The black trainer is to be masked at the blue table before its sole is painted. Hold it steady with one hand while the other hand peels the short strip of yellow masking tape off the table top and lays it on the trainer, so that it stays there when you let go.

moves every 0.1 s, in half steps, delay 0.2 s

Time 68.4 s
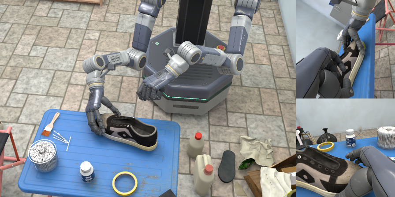C550 R474756433556567451453478415096t515488623i521604625m504606625r488605622l473602604e495770534 L511743449481590461588534535008t517469606i518436608m506457574r490460566l478461560e599749508

R482472517 L527464475516482520500
R477460524 L523464470518480521500
R473454529 L518466466518480521500
R471450530 L513468462518482521500
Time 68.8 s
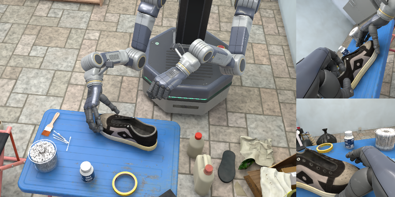C550 R472753435556567451452478415096t515487623i522606624m504606625r488607622l473601604e494769534 L517735445471591470575541552008t517469606i518436608m506457574r490460566l478461560e601749507

R473448531 L508470456518482521500
R477448532 L505472453516480520500
R477448530 L503472453516480520500
R480450529 L503470453516482520500
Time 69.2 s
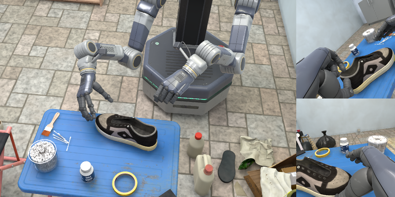C550 R466743442556567451452478415096t515487623i522606624m504606625r488607622l473601604e489766532 L520728436460589479560543568008t517469606i518436608m506457574r490460566l478461560e599744505

R482454528 L502472454516482520500
R485458525 L501478460513484517500
R487464519 L502482469510486514500
R494480511 L501488484506492508500
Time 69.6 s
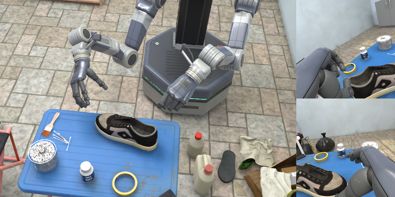C550 R461732448556567451452478415096t515487623i522606624m504606625r488607622l473601604e484761530 L520722426449585485543540581008t517469606i518436608m506457574r490460566l478461560e596736503

L501494496
R501498503
hold
hold
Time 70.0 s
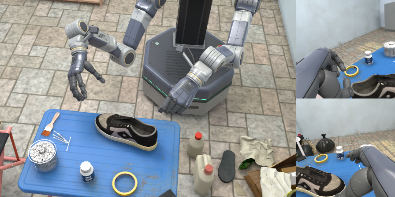C550 R459728451556567451453478415096t515487623i522606624m504606625r488607622l473601604e481759529 L519719421445582486535538586008t517469606i518436608m506457574r490460566l478461560e595733503

Ri499500500m500493500r500499500
Ri497500500m500467494r500480501l499497502
Ri495500499m501445473r501448487l503465504
Ri495500499m502450457r502438457l506441484
Rm502474462r502460447l506448459
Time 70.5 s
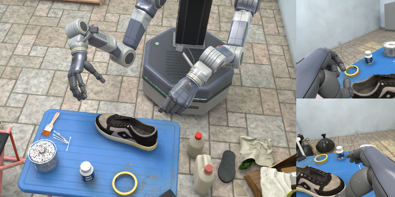C550 R459728451556567451453478415096t515487623i520606624m504593625r488601622l473600604e481759529 L519720421445582486535538586008t517469606i518436608m506457574r490460566l478461560e595733503

Rm501492479r501488461l502477454
Rr501500485l501497476
Rm500500495r500500496l501500493
R500500500m500500496l501500498
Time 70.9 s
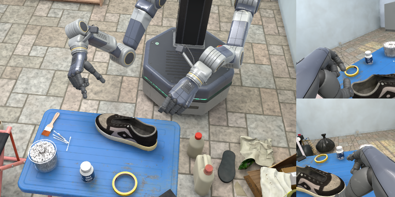C550 R459728451556567451453478415070t515487623i515601625m506544580r490540571l478538570e481759529 L519720421445582486535538585008t517469606i518436608m506457574r490460566l478461560e595733503

R500508500r500500499e500510500 L502508501e503508499
R502520501l500500498e500524500 L502522501e503522499
R502528501l500500498e498530499 L502530501e501530498
R501522503e498526499 L501522503e500524500
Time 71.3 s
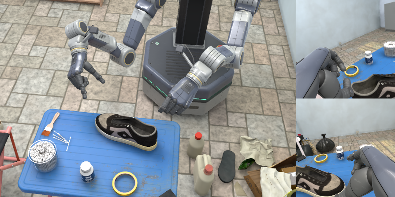C550 R459729451556567451453477415070t515487623i515601625m506543575r490540567l479539562e481760529 L519720421445582485535539585008t517469606i518436608m506457574r490460566l478461560e595734503

R501508503 L501508503
hold
hold
hold
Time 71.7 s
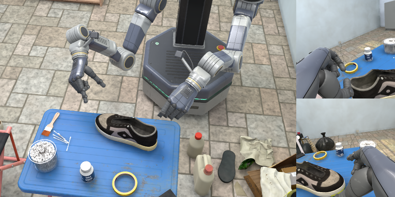C550 R459734451556567451453478415070t515487623i515601625m506543574r490540566l479539560e481765529 L519726421445582486535538586008t517469606i518436608m506457574r490460566l478461560e595739502

R513510523503496509500t500504501i500497500
R526522549506490519500t500512501i500489500
R534528562508488526500t500513501
R539534568510488528500t500512499i500494498
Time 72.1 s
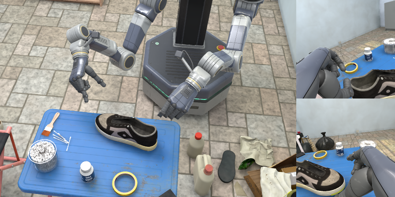C550 R460735453555569453454477414068t515488623i515600626m506543574r490540566l479539560e482766530 L519726421445582486535538585008t517469606i518436608m506457574r490460566l478461560e595739502

R541538566511486529500t500511493i500491487
R541542562511486529500t500513485i500488482
R543546554511486529500t501510484i501490485
R546552545511484529500t501510489i501491493
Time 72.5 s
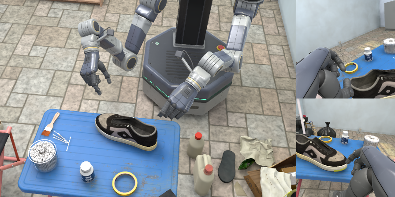C550 R468743467542582462467475409044t515506622i515586623m506543574r490540566l479539560e484773537 L519726421445582486535538585008t517469606i518436608m506457574r490460566l478461560e595739502

R547558537511484529500t501511495i501490499
R549564531511486529500t501510499i501495500
R549570525510486528500t501508500i501495500
R547572518510486528500t499499500i500498499
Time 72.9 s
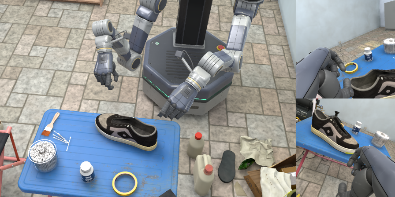C550 R477755478526593473483477404022t517520607i517571608m506543574r490540566l479539560e489781546 L519726421445582486535538586008t517469606i518436608m506457574r490460566l478461560e595739502

R544574508510486528500t499503498i501491497m500500498r500500498l500501498
R541578503510488527500t500500499i500498501m500501500r500500499l500501500
R540588499507492517500t501502500i500500501m500500501r500500501
R540596494t501504499i501496499m500501500r500500501l501500500
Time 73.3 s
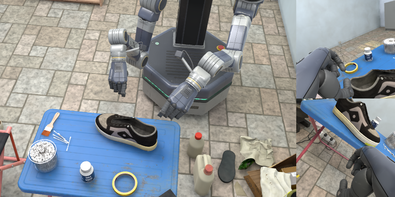C550 R486772482507598482498483402014t516526606i518566607m506543574r490540566l479539559e499788557 L519725421445582486535538585008t517469606i518436608m506457574r490460566l478461560e595739502

R535600489t501511496i502488494m500500497r500500497l500500497
R533600484t500500501i499501501m500500501r499500500l500499500
R532600481m500500502r500500501
R530600478m500500502l500500502
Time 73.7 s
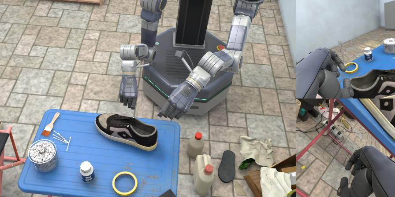C550 R495793481500599486503486401005t517532604i519559605m506544573r490540565l479540559e510793571 L519725421445582486535538585008t517469606i518436608m506457574r490460566l478461560e595739502

R528600473
R528598472i500501500
R527598469
R524596466
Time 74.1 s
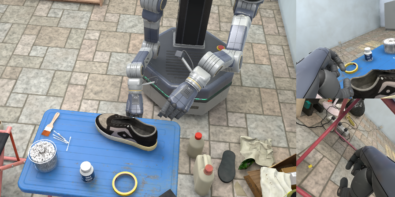C550 R501816476500599486503486401010t517529607i517565608m506544574r490540566l478539560e515793580 L519725421445582486535538585008t517469606i518436608m506457574r490460566l478461560e595739502

R523588463
R521578463
R516566465
R512556470
